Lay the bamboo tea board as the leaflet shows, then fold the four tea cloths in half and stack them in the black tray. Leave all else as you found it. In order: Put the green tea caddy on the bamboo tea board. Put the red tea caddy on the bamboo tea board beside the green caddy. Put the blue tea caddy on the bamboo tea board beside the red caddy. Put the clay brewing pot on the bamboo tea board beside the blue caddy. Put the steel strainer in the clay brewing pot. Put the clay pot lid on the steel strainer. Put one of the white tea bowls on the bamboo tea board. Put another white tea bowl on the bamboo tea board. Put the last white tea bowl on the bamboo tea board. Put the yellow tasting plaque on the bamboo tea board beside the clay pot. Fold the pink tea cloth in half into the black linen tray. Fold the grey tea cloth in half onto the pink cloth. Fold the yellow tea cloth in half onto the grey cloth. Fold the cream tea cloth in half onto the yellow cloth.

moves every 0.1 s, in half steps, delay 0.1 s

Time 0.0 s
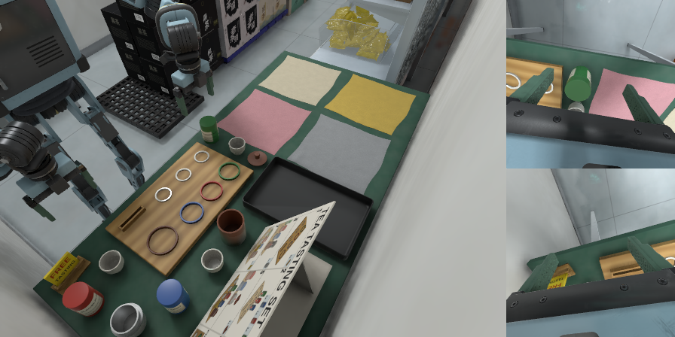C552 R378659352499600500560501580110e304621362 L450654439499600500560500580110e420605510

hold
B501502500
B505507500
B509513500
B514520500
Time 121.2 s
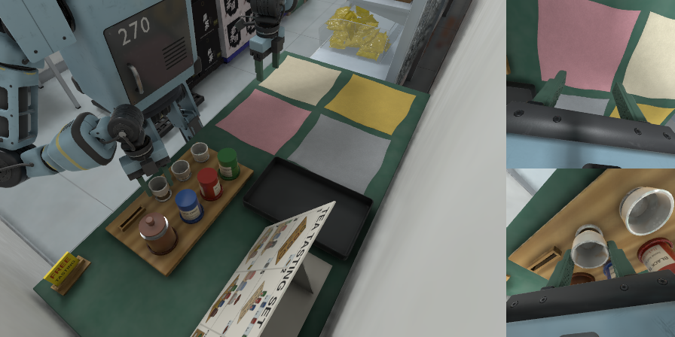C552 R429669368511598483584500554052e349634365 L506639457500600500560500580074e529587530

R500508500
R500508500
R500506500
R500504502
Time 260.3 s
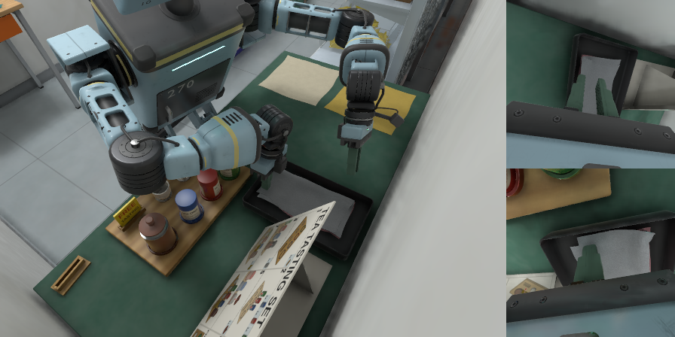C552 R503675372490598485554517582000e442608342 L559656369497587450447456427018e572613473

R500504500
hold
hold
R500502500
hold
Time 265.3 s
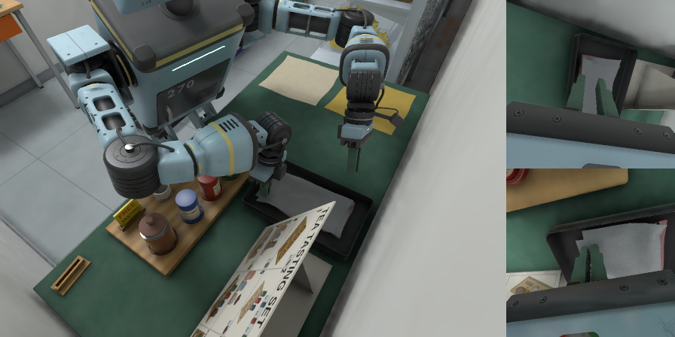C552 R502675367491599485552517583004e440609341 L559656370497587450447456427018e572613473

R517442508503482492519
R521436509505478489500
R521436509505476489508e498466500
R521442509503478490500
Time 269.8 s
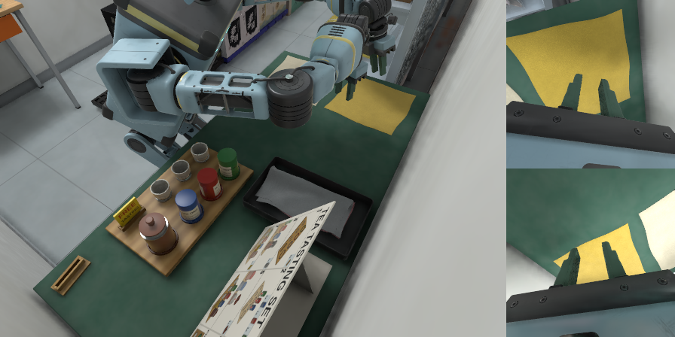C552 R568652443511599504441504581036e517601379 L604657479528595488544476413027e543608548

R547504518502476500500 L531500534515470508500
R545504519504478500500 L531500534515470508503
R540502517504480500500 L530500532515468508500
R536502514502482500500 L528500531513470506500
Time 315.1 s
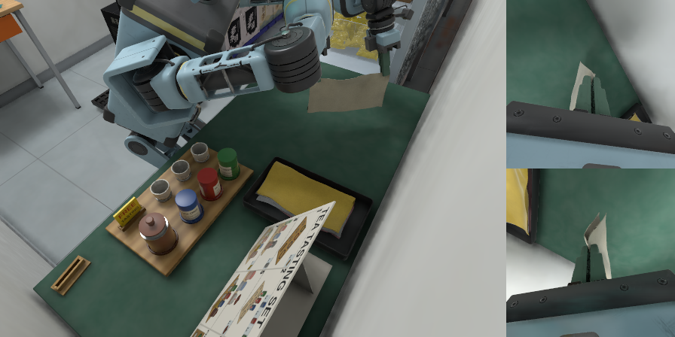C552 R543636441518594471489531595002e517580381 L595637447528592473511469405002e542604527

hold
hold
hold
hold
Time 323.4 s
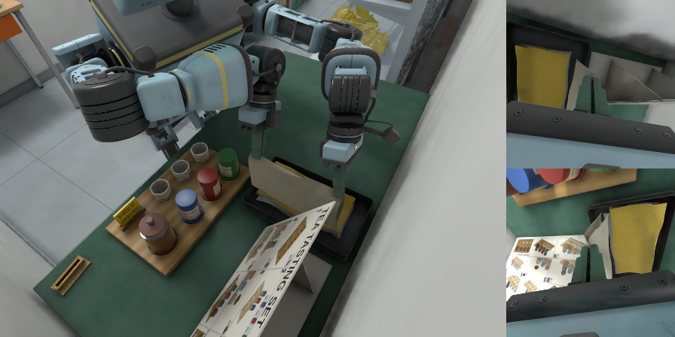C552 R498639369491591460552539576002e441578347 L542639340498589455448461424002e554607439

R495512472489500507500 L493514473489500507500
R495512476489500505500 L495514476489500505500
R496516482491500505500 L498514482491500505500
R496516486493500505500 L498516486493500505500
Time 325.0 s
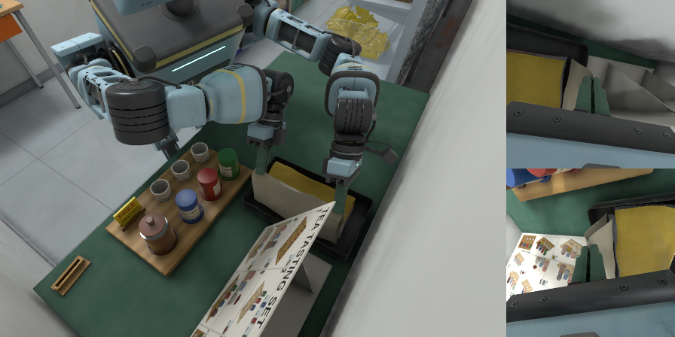C552 R500651367484585450549551571002e449584351 L544651338492583445452449429002e557618443

R510514515 L510514515
R508512515 L510512515502500498500
R510512515e514502512 L510512515
R510514515502500500500e514502512 L510514515
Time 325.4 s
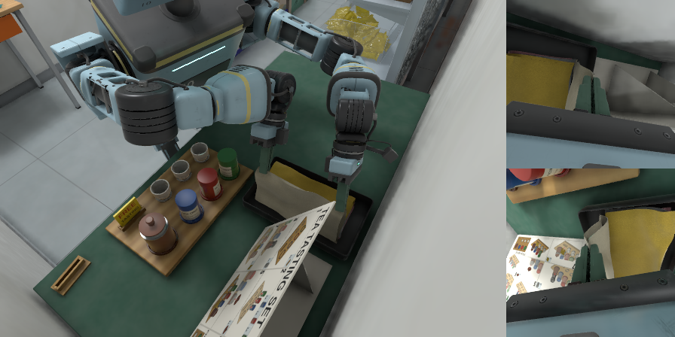C552 R502654370485586450549550571002e451586353 L546654341493583445451449429002e559620447

R510514515 L510514515
R510514515 L508514513502502500500
R508514515 L508514513
R508514515502500498500 L512514515
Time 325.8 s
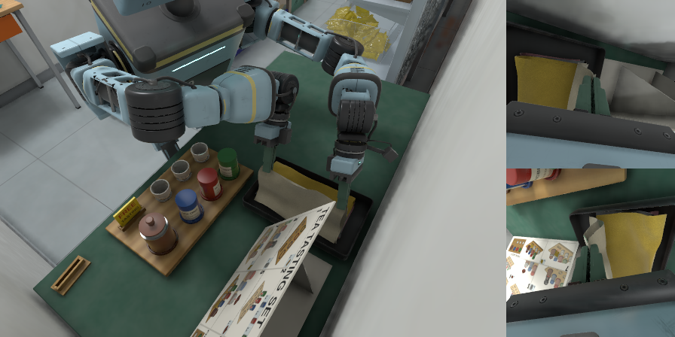C552 R504657373485586451549549572002e454587355 L548658344493584446450450429002e560621450

R510512515 L512512515
R510512515 L510514515502500498500
R510514515502500500500 L508514515
R510514515 L510514515
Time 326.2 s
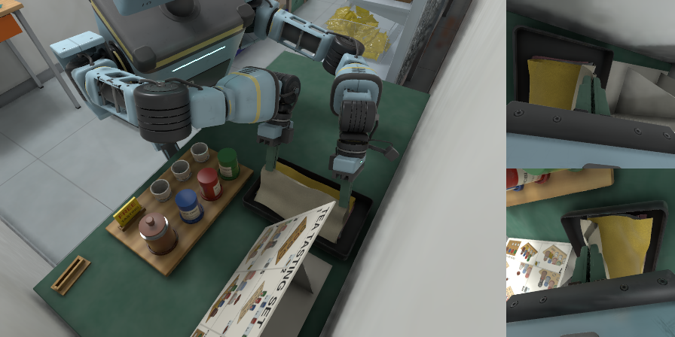C552 R506660376486587452550548572002e457589357 L550660347494585447450451428002e562623452

R510514515 L510512515
R510512515502500498500 L510512515502500500500
R510512515 L510514515
R510514515 L510514515e508498515
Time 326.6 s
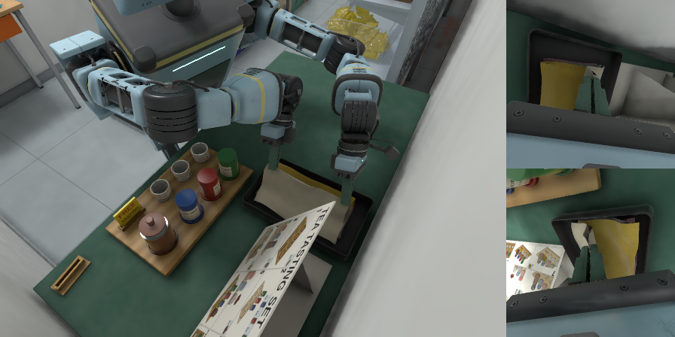C552 R508663380486587453550547573002e459592359 L552663351494585448450452428002e563624455

R510514515 L510512515
R510512515 L510512517
R510512517 L508514515502500500500
R510512515502500500500 L510512515502500498500
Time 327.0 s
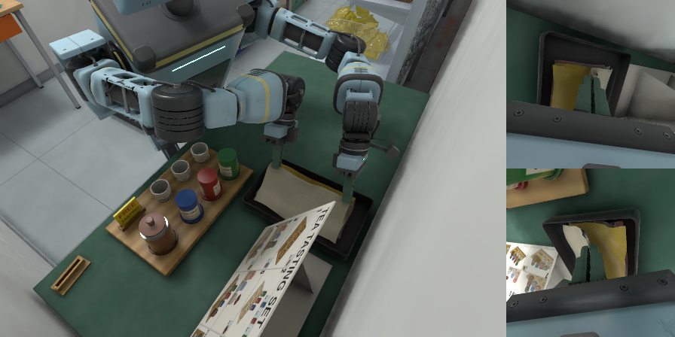C552 R511666383487587453550546573002e462594361 L554666354494585448450452428002e565625459

R510512515 L512512515
R510512515 L510512515
R510512515500500498500 L508510513
R508510513 L508510513
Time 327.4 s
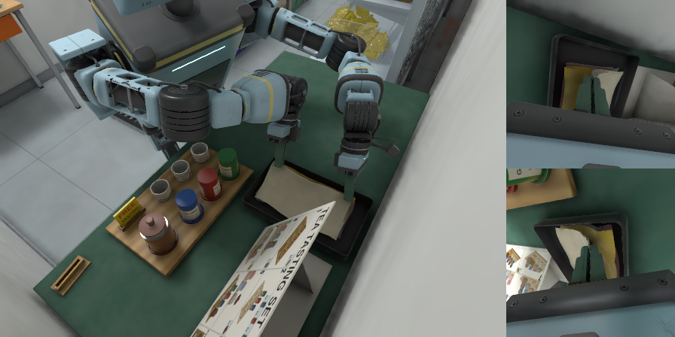C552 R513668386487588454550546573002e464596364 L556669357495586449450453427002e566626462

R505508509 L507510511502500500500
R505506507 L505508507
R503506506 L505504505
R502504504 L502502504
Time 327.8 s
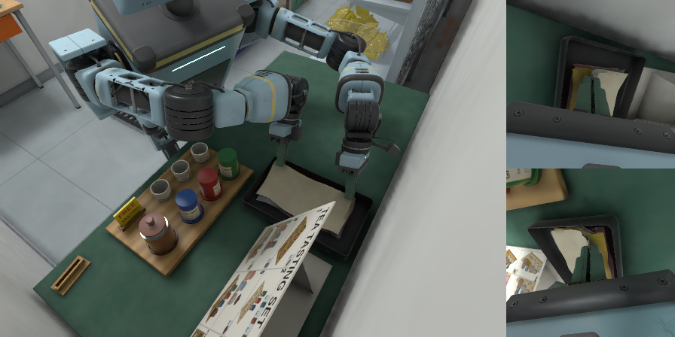C552 R514670388487588454551545573002e465598366 L558670359495586449450454427002e567626464

hold
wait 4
L502500502
hold
hold
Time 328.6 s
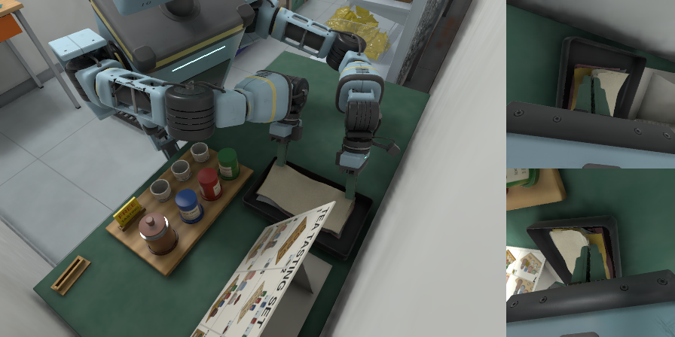C552 R514670388487588454551545573002e466598366 L558670360495586449449454427002e567627464

hold
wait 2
Re497522492
Re494544487
R500500500502500500500e494554487
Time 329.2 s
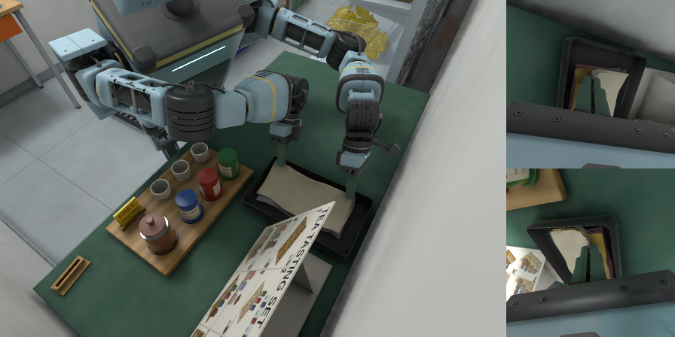C552 R514670388487588454551545573002e465600366 L558670360495586449450454427002e567627465

R500500500500500500516e493550489 L500500500500500500516
R498500498500500500500 L498498498
R498496496 L497496494
R497496494e498484496 L495496495
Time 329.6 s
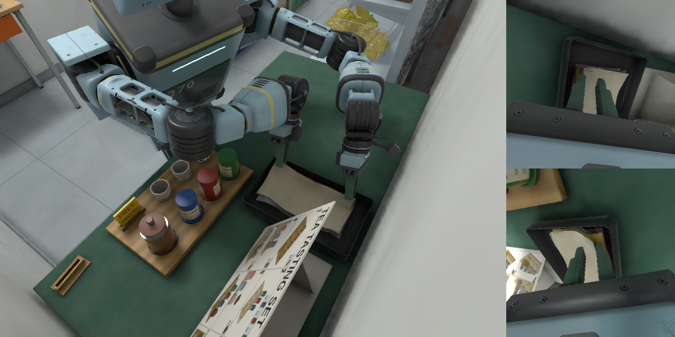C552 R514670388487588455551545574018e464609363 L558670360495586449450454427018e567627464

R495498495e498478496 L495496495
R498498496e500482500
Re500494500
R500498500 L500500500
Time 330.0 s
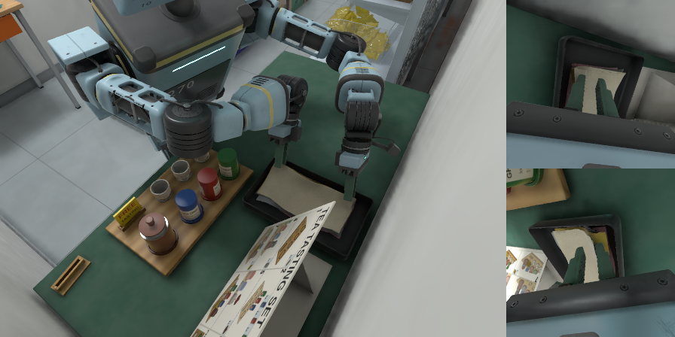C552 R514670387487588455551545574018e464606363 L557670358495586449449454427018e566626463

R500496502e505488505 L500498502
R500492504e502484504 L500492504
R501488506e502490504 L501488506
R501486508e505486507 L499486508
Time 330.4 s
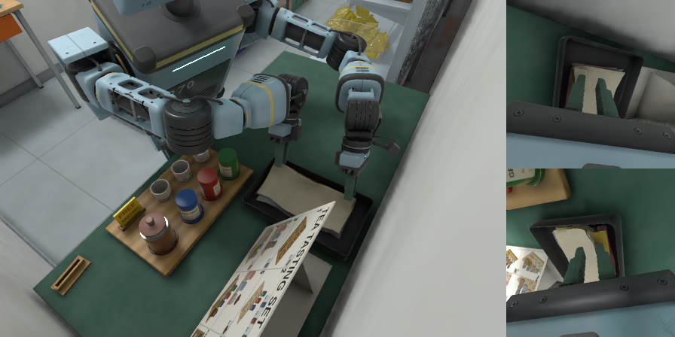C552 R514669388488588455551545573018e464604363 L557669359495586449449454427018e567626464

R503482510e505476509 L499482510
R503478512e505470511 L502478514
R504474514e506470513 L502474516
R504470516 L502470518
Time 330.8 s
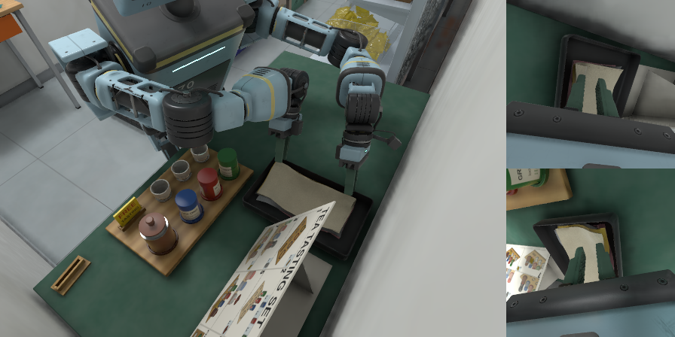C552 R514665390487588455551545574018e465599365 L557665361495586449450454427018e568625466

R504466518 L502468520
R504464520 L502466520
R506464519 L500464520
R506466515e505502507 L502466520
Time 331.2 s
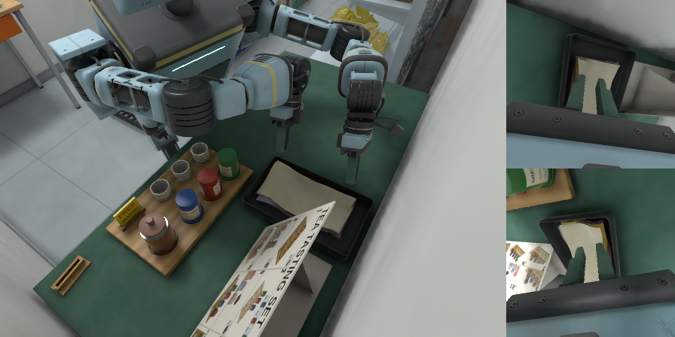C552 R515658393488588455551545574018e466595368 L558658365495586449449454427018e570621469

R504472514e505508505 L502472518
R501480510e507510507 L501482512
R503486508e505508505 L501486506
R500496504e502506502 L499494504
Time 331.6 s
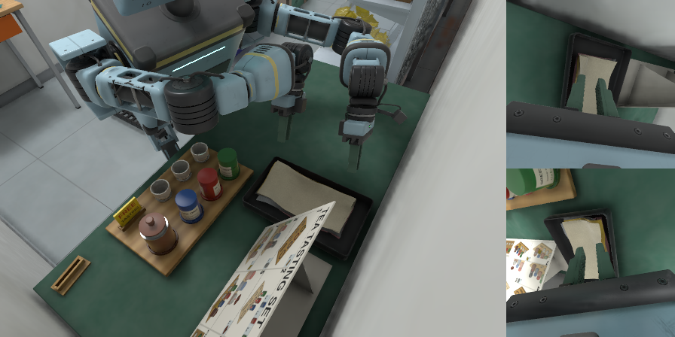C552 R516652396488588455551545574018e467595369 L558652369495586449450454427018e571619472

Re502502502
hold
R500498500
hold
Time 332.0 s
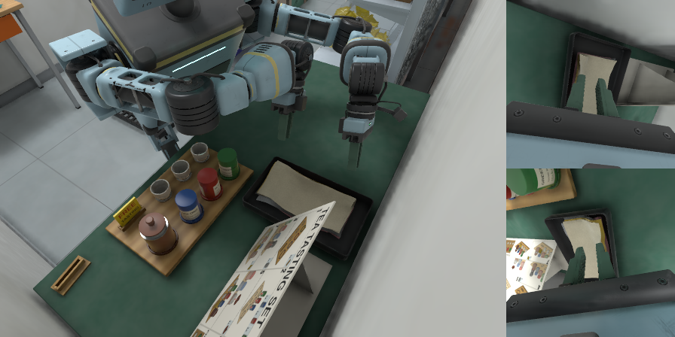C552 R516651397487588455551545574018e467596369 L558651369495586449450454427018e571619472

hold
R498498496502502500504 L501498506502498500504
R495494493504504498513e493486491 L502494516506496499514
R493488489507504495500e486472482 L506486530510492501500
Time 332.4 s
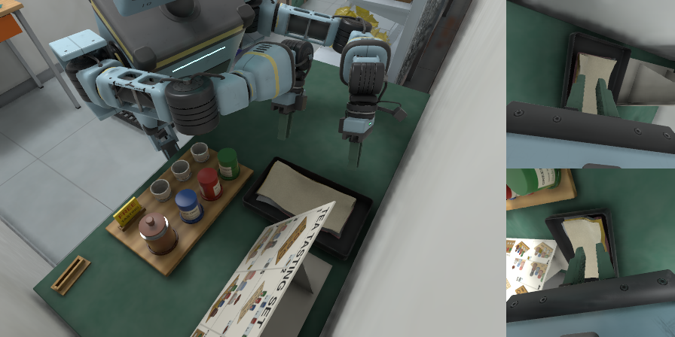C552 R516651397487589455551544574022e467596369 L558651370495586450450454426022e571619472

R490482485509506495515e477462477 L507480541514488502515e503490508
R487476479513510492500e468458468 L507474554519484504500e508474517
R485470474517510490519e459458461 L508470564523482503518e509462521
R480464470519512488500e449468450 L511464571525482503500
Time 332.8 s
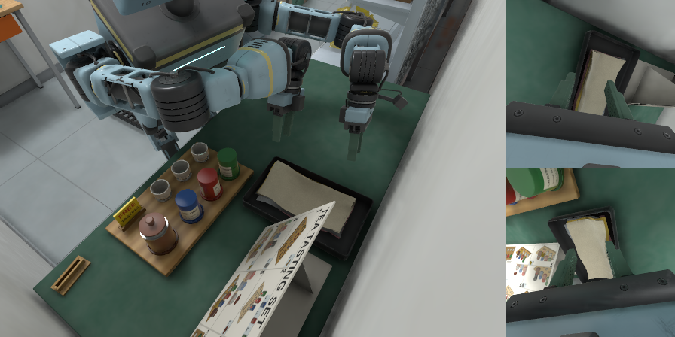C552 R514647393489592462557537574046e462589364 L559647378498591459457462418047e572615475

R480460470521514487522 L509464573527482503519
R480462470521514489500 L509466573527480503500
R482462468521514489519 L509462573527480503518
R482464470521512489500 L509464571527480505500
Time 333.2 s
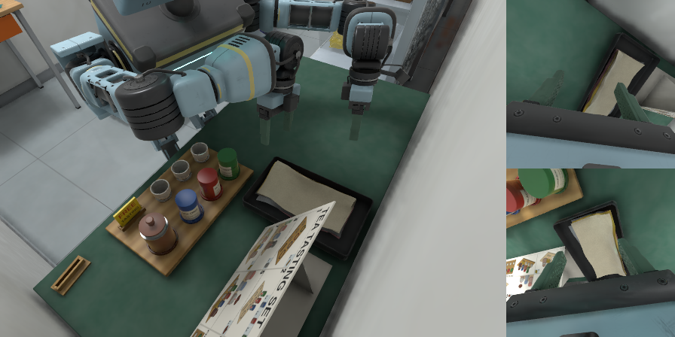C552 R510639387495597477566520572082e451584353 L562639394501597476470477407080e574608480

R483466474519512490510 L508466567525482503512
R487472477515510490500 L507470560521484503500e500464520
R490478481511508493504 L506476548516486502504e500462520
R493484489507506495500 L504482534512492500500e500472514
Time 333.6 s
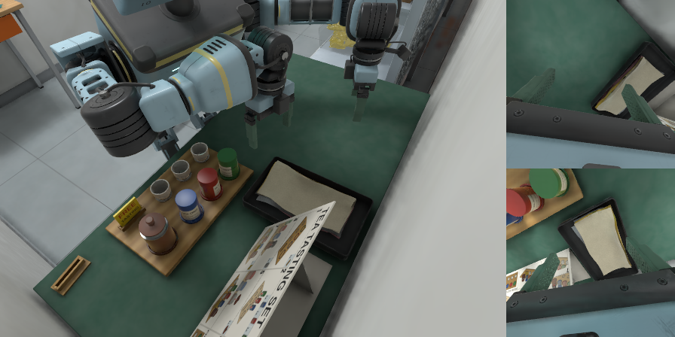C552 R506632381502600490573505568106e441584345 L563632408501600493483493402106e574602484

R495492493 L503492524510494501500e501480508
R500490496502500498500 L501490510
R500500498502500500500
hold
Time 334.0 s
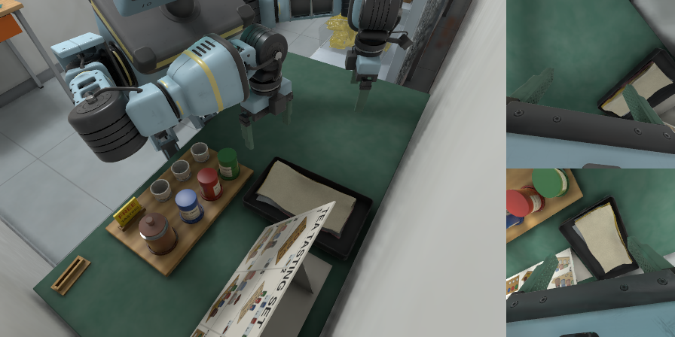C552 R505629379505600494575500566110e438584343 L564629413501600500488500401110e574597487

R500502500
hold
hold
B498499500
B491495500
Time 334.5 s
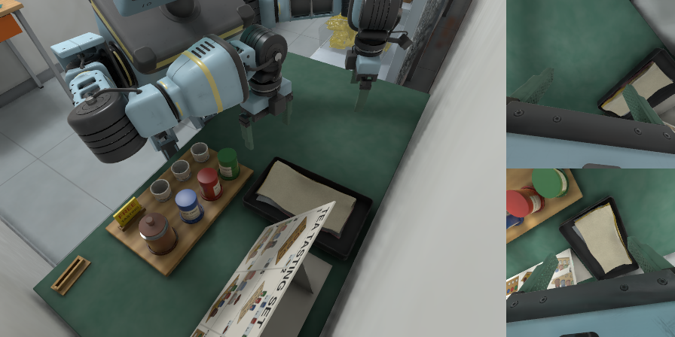C552 R505629379504600495575500566110e438585343 L564629413501600500488500401110e574597487

B481490500
B471484499
B462479499
L496498500500500500500 B454475499
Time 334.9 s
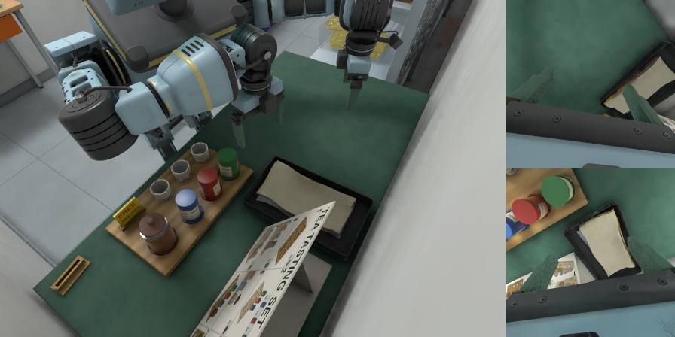C552 R498630382504600495575500566110e430585346 L557630416500600500488500401110e566597489

B448472499
B444471499
B442469499
B441468498
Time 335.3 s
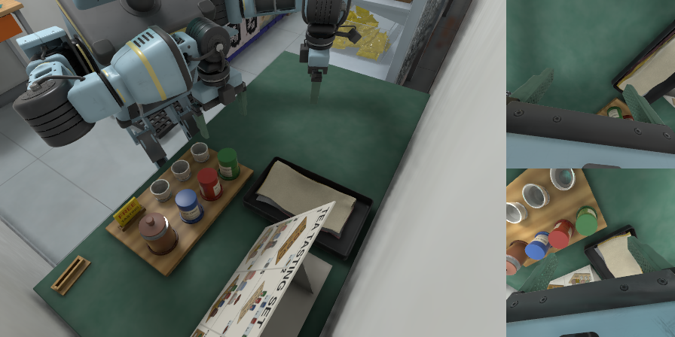C552 R474629390504600495576500565110e407585354 L534629424500600500488500401110e544597498

B443469498
B446471499
B450473499
B457477499
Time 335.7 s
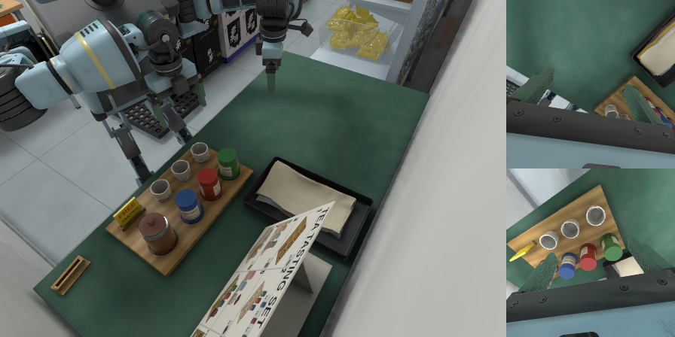C552 R447629400505600495576500565110e380585365 L507629434500600500487500401110e517597507

B465481499
B473486500
B483491500
B492496500
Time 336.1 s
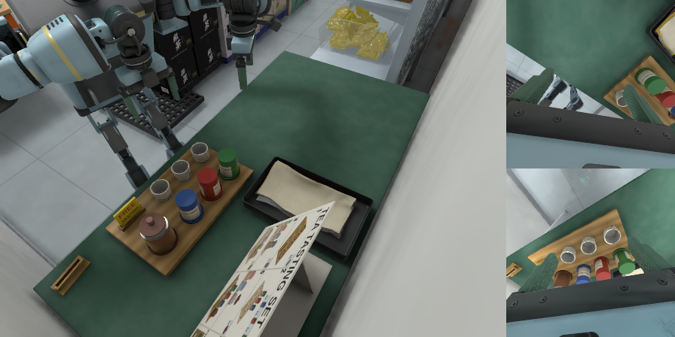C552 R430629407505600495576500565110e363585371 L489629440500600500487500401110e500597513

hold
hold
hold
hold
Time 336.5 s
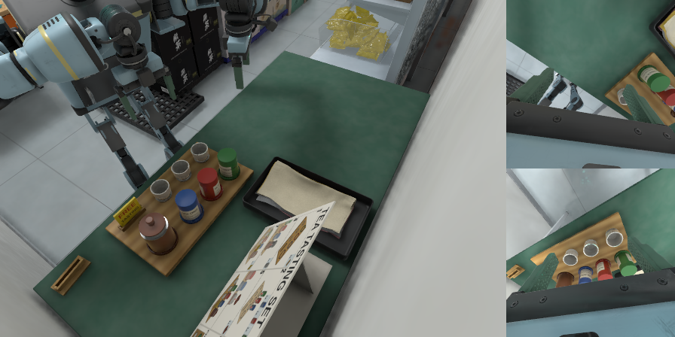C552 R429629408504600495576500565110e361585372 L488630441500600500487500401110e498597514

hold
hold
hold
hold
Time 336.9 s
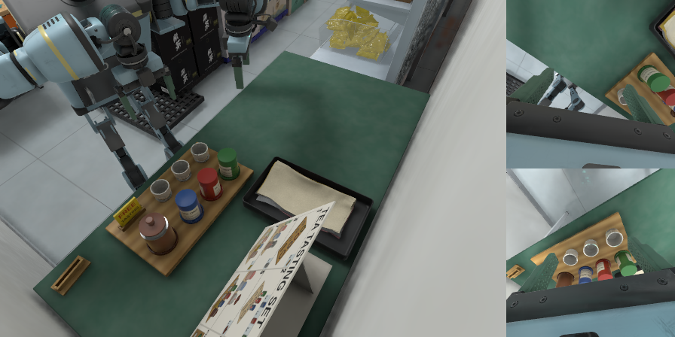C552 R428629408504600495576500565110e361585372 L488629441500600500487500401110e498597514

hold
hold
hold
hold
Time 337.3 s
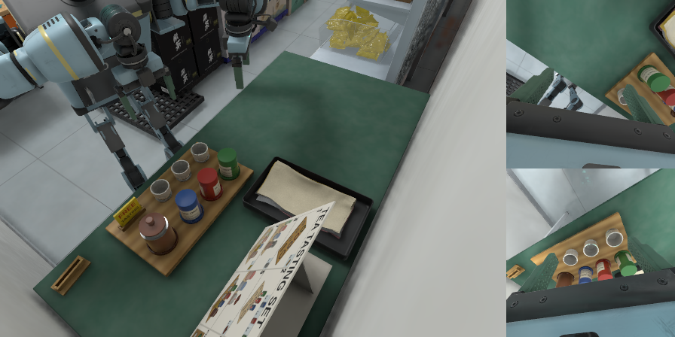C552 R428629408504600495576500565110e360585372 L488629441500600500487500401110e498597514

hold
hold
hold
hold
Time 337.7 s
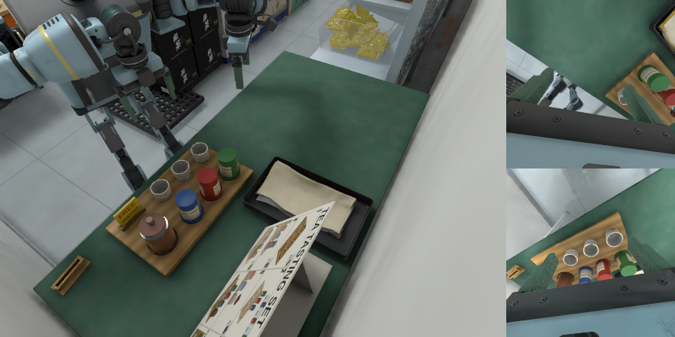C552 R428629408504600495576500565110e360585372 L488629441500600500487500401110e498597514

done
